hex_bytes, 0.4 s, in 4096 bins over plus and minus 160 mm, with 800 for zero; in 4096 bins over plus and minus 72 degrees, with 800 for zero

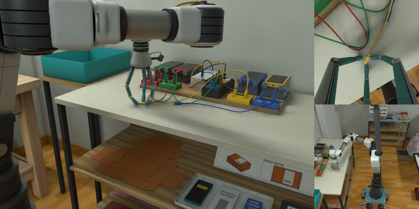R -61 389 1034, 0 100 0, -15 0 -99, 31, tips 0 -22 200, 19 11 199, -19 11 200. Base. Camera 403, 0 36 93, 100 0 0

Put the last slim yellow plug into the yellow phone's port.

8118098148007FF7EBD1E800800800800800800800800800800800800
